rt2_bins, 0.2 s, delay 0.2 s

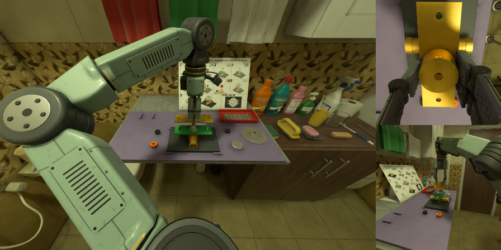R 640 13 162, 0 0 -100, -100 -6 0, 42. Base. Camera 241 6 438, 76 6 -65, 7 -100 0

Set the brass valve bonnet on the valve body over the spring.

0 128 128 120 128 128 128 199 128 128 128
